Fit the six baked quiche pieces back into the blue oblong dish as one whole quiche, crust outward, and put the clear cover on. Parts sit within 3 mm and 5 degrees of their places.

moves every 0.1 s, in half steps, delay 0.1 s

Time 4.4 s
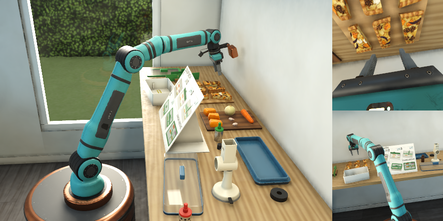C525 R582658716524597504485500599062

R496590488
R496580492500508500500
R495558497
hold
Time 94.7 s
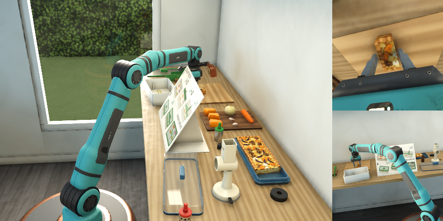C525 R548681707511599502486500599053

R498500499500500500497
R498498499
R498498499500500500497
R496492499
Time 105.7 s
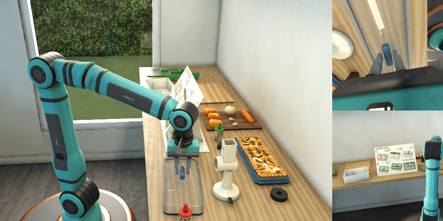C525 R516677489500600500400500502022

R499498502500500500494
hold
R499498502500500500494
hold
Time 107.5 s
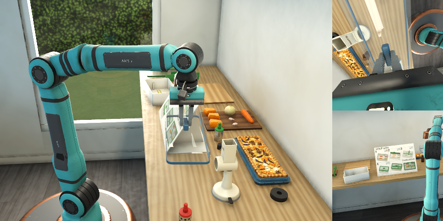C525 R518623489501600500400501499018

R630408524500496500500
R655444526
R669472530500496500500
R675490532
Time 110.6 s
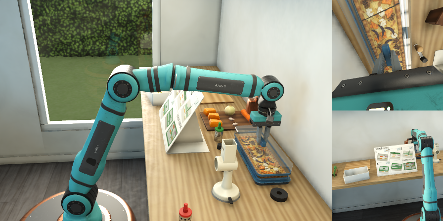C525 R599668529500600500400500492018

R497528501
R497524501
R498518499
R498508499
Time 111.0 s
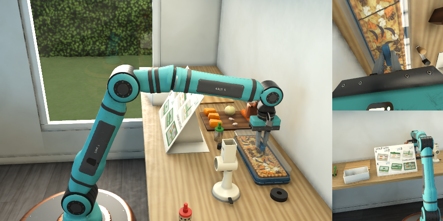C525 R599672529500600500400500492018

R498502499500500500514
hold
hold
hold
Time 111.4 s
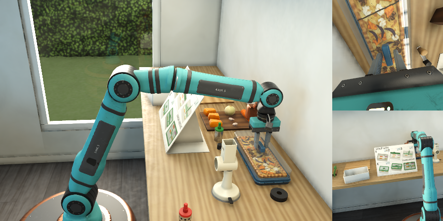C525 R599673529500600500400500492032

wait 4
R497496498
hold
hold
R494468498
R491438499501500498535
R478402500
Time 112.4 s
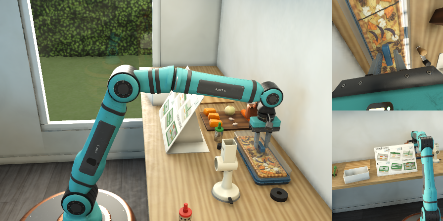C525 R599672529500600500400500492032

R464384500500500500540
R456386502500500500529
R454400501
R467430500
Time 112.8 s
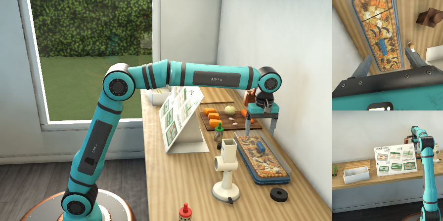C525 R594656529500600500400500492090

hold
R491484499
R496494499
hold
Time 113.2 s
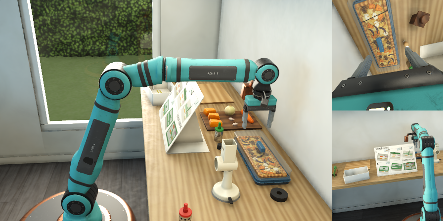C525 R591650529500600500400500492090

hold
hold
hold
hold
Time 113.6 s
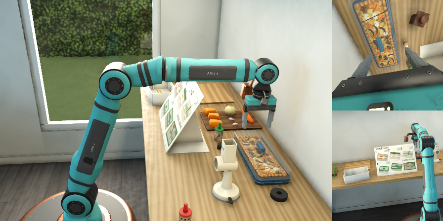C525 R591650529500600500400500492090

hold
hold
hold
hold
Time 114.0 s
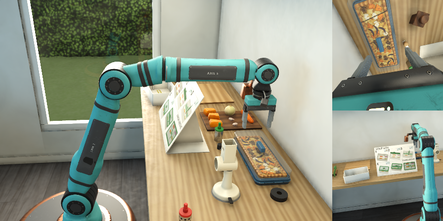C525 R591650529500600500400500492090

done
